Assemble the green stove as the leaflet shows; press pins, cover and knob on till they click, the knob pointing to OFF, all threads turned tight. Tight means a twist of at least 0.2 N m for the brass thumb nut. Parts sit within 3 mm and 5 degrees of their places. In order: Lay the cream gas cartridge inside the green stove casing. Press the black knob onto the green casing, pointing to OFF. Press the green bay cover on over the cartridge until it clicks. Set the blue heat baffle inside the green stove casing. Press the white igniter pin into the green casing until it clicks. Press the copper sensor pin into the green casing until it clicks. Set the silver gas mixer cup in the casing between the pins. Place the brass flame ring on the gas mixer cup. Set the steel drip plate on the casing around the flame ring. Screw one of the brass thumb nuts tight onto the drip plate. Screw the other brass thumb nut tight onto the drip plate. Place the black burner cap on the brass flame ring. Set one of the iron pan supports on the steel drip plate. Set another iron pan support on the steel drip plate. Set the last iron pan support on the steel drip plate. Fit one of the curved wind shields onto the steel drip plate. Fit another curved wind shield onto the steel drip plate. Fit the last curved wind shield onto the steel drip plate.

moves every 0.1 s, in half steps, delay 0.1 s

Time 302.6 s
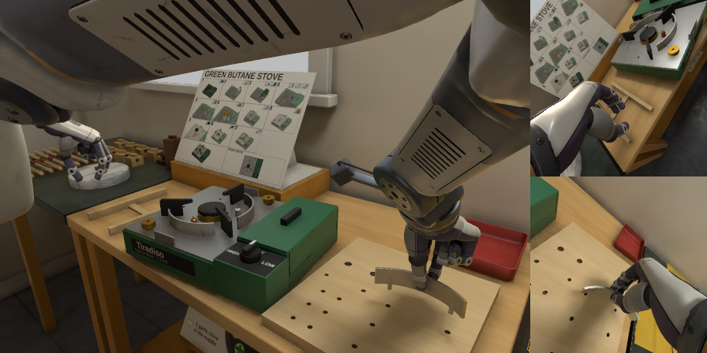C520 R555576360501600501567499574000t515538624i523552626m506552625r491540558l479540553e525483273 L400565446500600499406500465024t515472624i524433625m506433625r490460566l478461560e297499432

R421442574501470501500r499501499l500501499
R405474591501464501500
R398496598500462500500
R393500600500462500500m500493497r500501499l500501499
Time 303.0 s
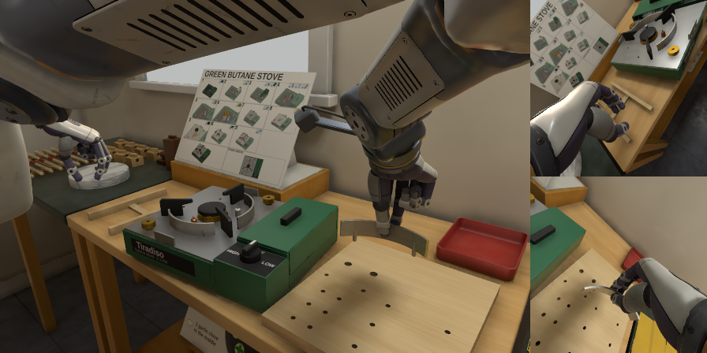C520 R539563375501600501550498587000t515538624i523552626m506552625r490542557l478541552e528486277 L400565446500600499406500465024t515472624i524433625m506433625r490460566l478461560e297499432

R393500600500462500500
R395500598501460501500
R395500598501460501500
R395500598500460500500
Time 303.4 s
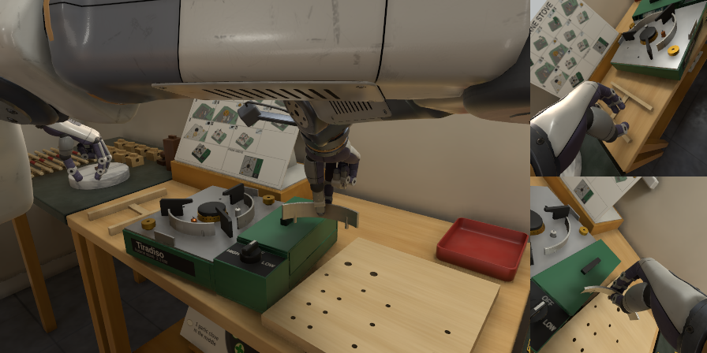C520 R520563392501600501529499596000t515538624i523552626m507552625r490543556l478542551e535497289 L400565446500600499406500465024t515472624i524433625m506433625r490460566l478461560e297499432

R393500600500460500500e522580626
R393500600500462500500e512570633
R393498600500462500500
R392498598500462500500
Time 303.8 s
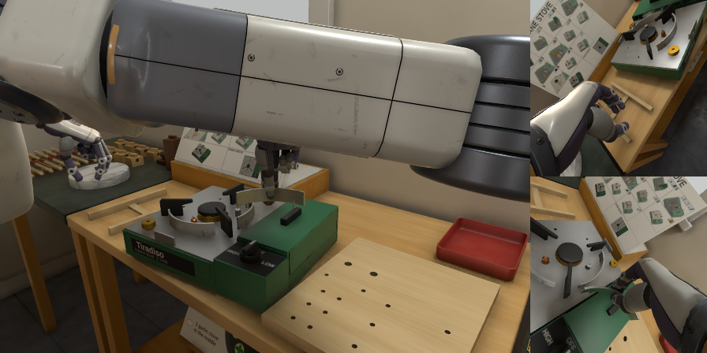C520 R497563414500600501499499600000t515538624i523552626m507552625r490543556l478542551e539516320 L400565446500600499406500465024t515472624i524433625m506433625r490460566l478461560e297499432

R392500598501460501500
R393500600501460501500
R398506596501462501500
R402516591501464499500e451520621
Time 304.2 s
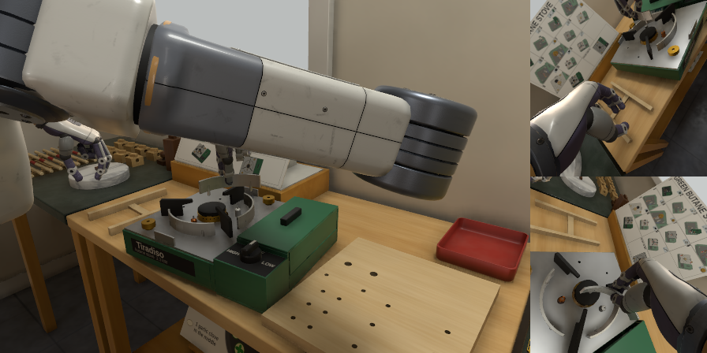C520 R475563433499600501472499596000t515538624i523552626m507552625r490543556l478542551e532525347 L400565446500600499406500465024t515472624i524433625m506433625r490460566l478461560e297499432

R423536570501472499500
R454554544503484500500
R482554516501494501500
hold
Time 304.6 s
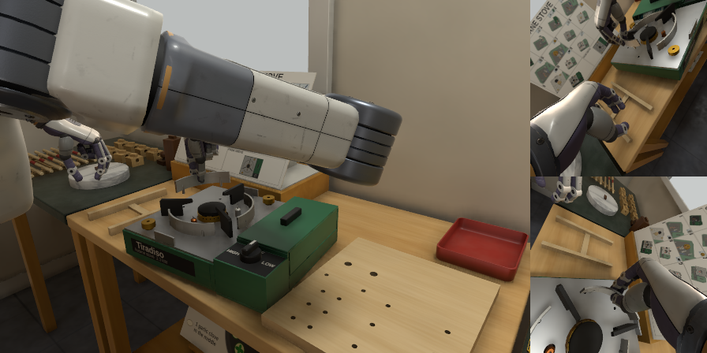C520 R462569445500600501457499590000t515538624i523552626m507552625r490543556l478542551e526528359 L400565446500600499406500465024t515472624i524433625m506433625r490460566l478461560e297499432

R501508499
hold
hold
hold
